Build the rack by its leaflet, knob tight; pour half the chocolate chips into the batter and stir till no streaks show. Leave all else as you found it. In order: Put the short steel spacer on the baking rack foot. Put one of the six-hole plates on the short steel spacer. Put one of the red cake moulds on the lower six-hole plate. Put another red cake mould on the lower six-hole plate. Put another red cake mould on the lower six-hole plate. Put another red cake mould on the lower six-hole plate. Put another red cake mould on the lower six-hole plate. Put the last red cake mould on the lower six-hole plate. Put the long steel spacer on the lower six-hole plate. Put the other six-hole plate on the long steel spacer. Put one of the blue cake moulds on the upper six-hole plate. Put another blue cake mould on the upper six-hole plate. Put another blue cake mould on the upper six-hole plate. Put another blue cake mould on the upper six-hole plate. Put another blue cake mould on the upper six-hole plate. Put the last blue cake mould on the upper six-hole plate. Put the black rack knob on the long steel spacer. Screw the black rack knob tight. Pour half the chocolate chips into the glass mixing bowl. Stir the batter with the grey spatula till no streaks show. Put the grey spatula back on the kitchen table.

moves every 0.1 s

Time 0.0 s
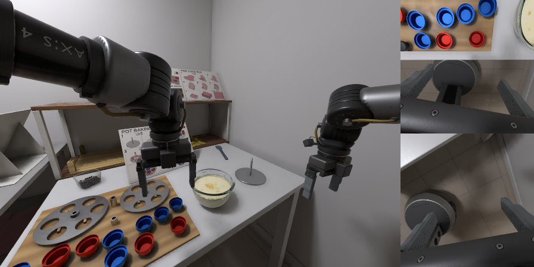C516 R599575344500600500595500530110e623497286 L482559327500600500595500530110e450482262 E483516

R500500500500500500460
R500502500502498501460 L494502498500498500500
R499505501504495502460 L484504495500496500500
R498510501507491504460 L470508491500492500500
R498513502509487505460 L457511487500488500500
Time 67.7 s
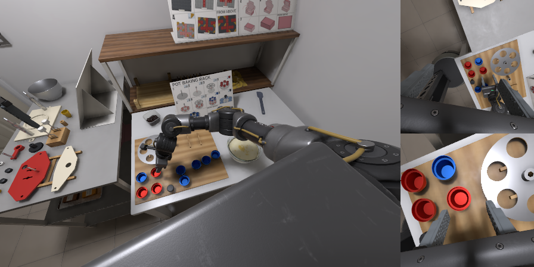C554 R446669321463593495484499599063e530602340 L391569293500600500531500595110e376485232 E474554

R486515487500496498500
R495508495
hold
R501500500500500500500
hold
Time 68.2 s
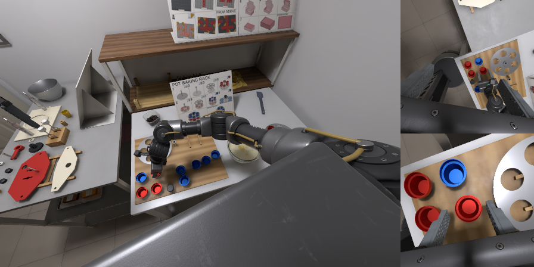C554 R442673317465594493481500598063e525603337 L390569293500600500531500595110e375485232 E474554

R500501500
R500507501
R501515501
R501519501
R501518500
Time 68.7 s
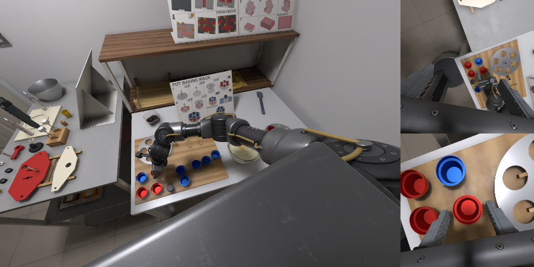C554 R442677317465594493481500598063e526605336 L390569293500600500531500595110e376485232 E474554

R501511501500500500500
R501505500
hold
hold
hold
R500500500500500500477
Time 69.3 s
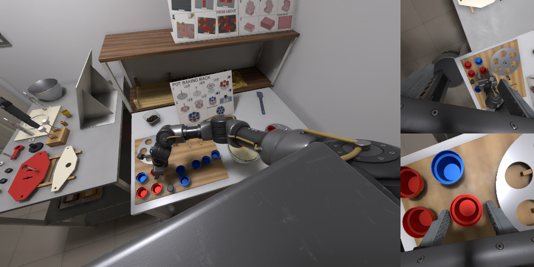C554 R442680318466594493481500598063e526606335 L390569293500600500531500595110e376485232 E474554

hold
hold
hold
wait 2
R500493500e499494504
R500481500
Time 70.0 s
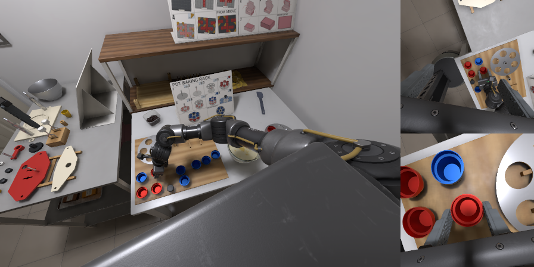C554 R442680318466594493481500598052e526606335 L390569293500600500531500595110e376485232 E474554

R506466505500502500500
R516455513500505500500
R531459526500511500500e527476527
R546475539500516500500e543477529
R557492547499520499500e556486524
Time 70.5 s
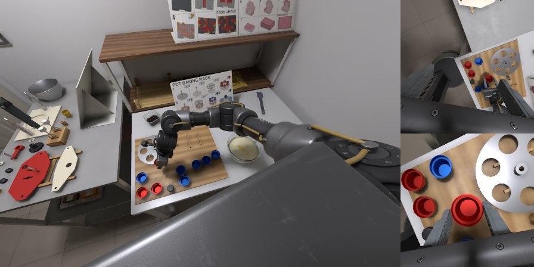C554 R452663327465593498494499600052e535597345 L391569293500600500531500595110e376486233 E474554

R560499549499521500500e562494516
R560500550500521500500
R560500549500521500500
R560500549500521499500
R561501548500521499500
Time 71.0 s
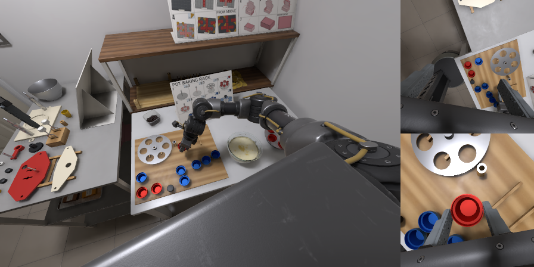C554 R481663350466594510528500596052e565594350 L390569293500600500531500595110e376485232 E474554

R562501547500522500500
R564500545500522500500
R566500541500522500500
R567499539501521500500
R568500535501521500500
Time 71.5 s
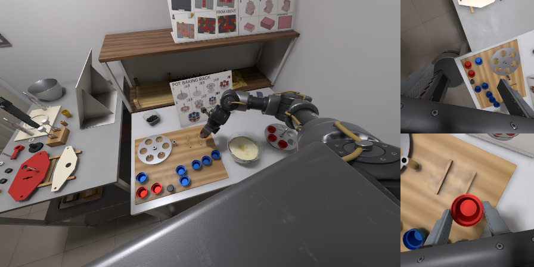C554 R512663372472594521561501579052e591589347 L390569293500600500531500595110e375485232 E474554

R569500533501522500500
R572500529500522500500
R574500526500522500500
R574500523500522500500
R574500520500522499500
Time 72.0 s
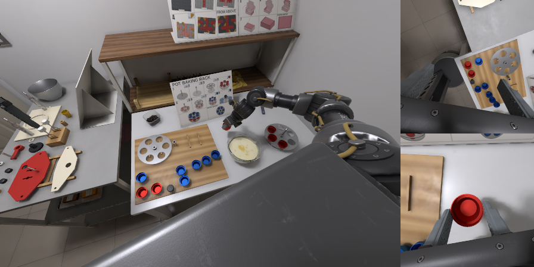C554 R546663386481594530585500552052e612582338 L390569293500600500531500595110e375486232 E474554

R576499516500522499500e534477481
R576499513501521500500
R577500510501521500500
R577500507500521500500
R577500505500521500500
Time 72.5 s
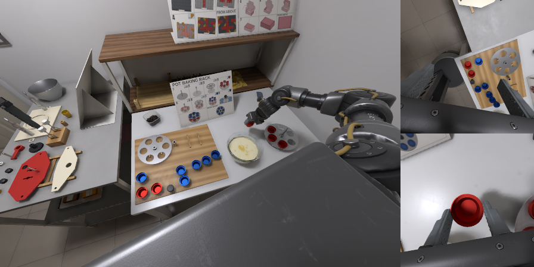C554 R583663392493594534598500519052e628572328 L390569293500600500531500595110e375486232 E474554

R578499505500521500500
R578500504500521500500
R578499504500521499500
R575502503500521499500
R572505504500521499500
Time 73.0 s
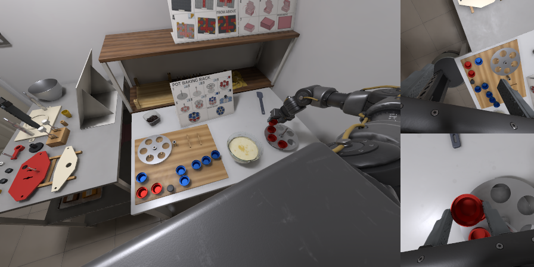C554 R621663395506594534599500484052e635565321 L390569293500600500531500595110e375486232 E474554

R558513503500517500500
R534521502
R514521501501503499500
R503512500
hold
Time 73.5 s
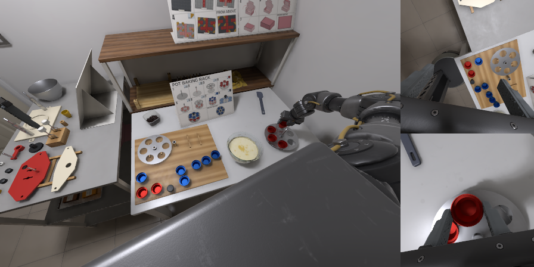C554 R637671396512594534595500469052e633570322 L390569293500600500531500595110e375486232 E474554

hold
hold
R499509499
R499517499499500501500
R499522499
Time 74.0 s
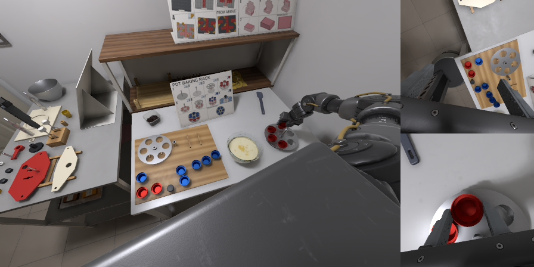C554 R637674395511594533595500469052e633572322 L390569293500600500531500595110e375486232 E474554

R500520500
R499513499
hold
hold
hold
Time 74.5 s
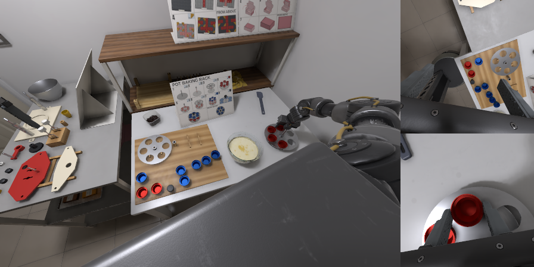C554 R637679395511594533595500469052e631576323 L390569293500600500531500595110e375486232 E474554

hold
R500500501500500500511
hold
R500500500
hold
hold
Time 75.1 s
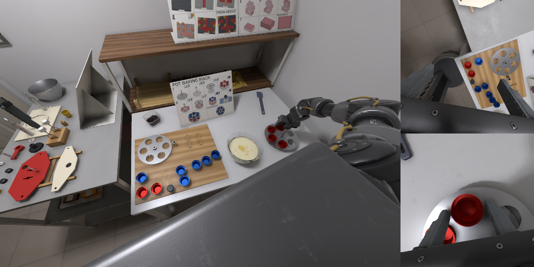C554 R637679395511594533595500469063e631576323 L390569293500600500531500595110e375486232 E474554

hold
R499494500
R497482499
R483475498502495501500
R459475495505487501500
R438480492507481502500
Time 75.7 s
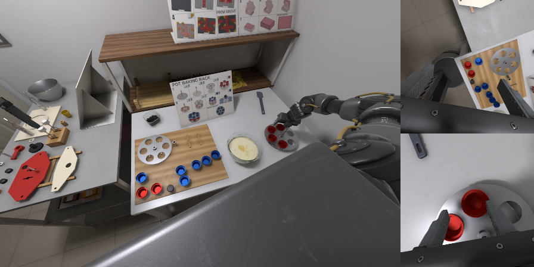C554 R630672395508593536597501475063e634569321 L390569293500600500531500595110e375486232 E474554

R428482490507479502500
R426483490507478503500e504488498
R424484490508478503500
R425484490508478503500
R425484489508478503500
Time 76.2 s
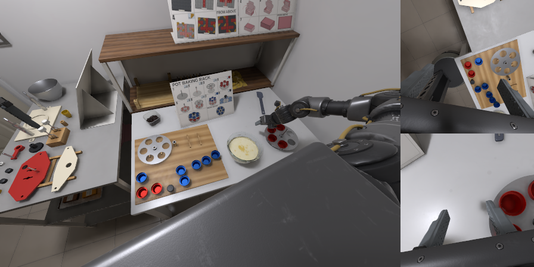C554 R594663389489587547599506512063e637565319 L390569293500600500531500595110e375486232 E474554

R426483488508477503500
R425484486508477502500
R425486485508477502500
R425487482508477503500
R426489479508477503500
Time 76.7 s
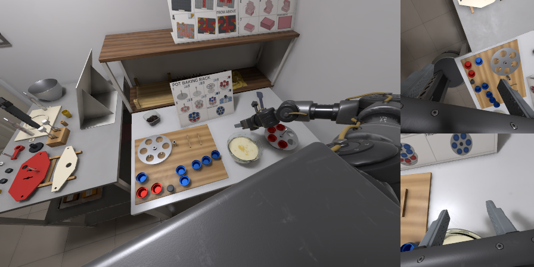C554 R558656382467580550587505549063e633571322 L390569293500600500531500595110e375486232 E474554

R426491475508477503500e483522512
R427493471508477502500
R429495468506476501500
R431498464503476498500
R434501461501476495500
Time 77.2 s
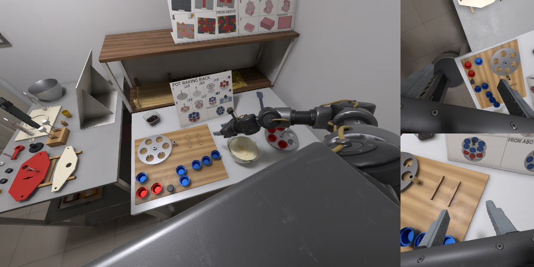C554 R524653368448574542562500579063e622584329 L390569293500600500531500595110e375486232 E474554

R435504458500476493500e452524528
R439506456499477492500
R440508453498477491500
R443510450498477491500
R444512448499477491500
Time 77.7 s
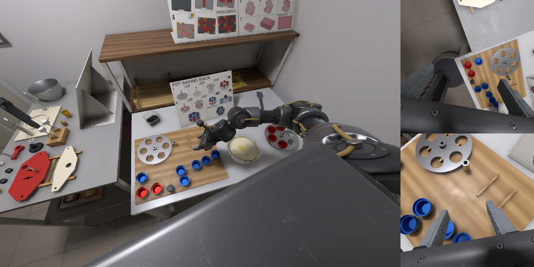C554 R494656346446582519527495596063e595595342 L390569293500600500531500595110e375486232 E474554

R447513447499478492500
R448514446499478492500e423512512
R450515446499478492500
R449514447499478492500
R450515446498478491500
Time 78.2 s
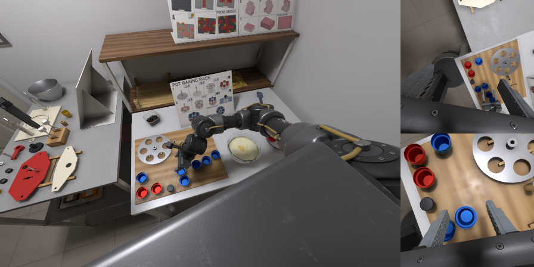C554 R469663320453589499489495599063e558602346 L390569293500600500531500595110e375486232 E474554

R451514447498478492500
R452513449499479492500
R460513457499482494500
R472514470500487495500
R486513484500493497500
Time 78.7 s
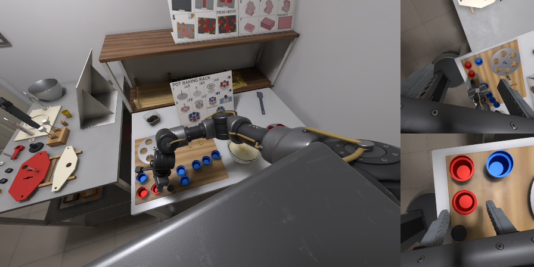C554 R449670298467593485458500591063e526603337 L391569293500600500531500595110e376486233 E474554

hold
hold
hold
hold
R500508500
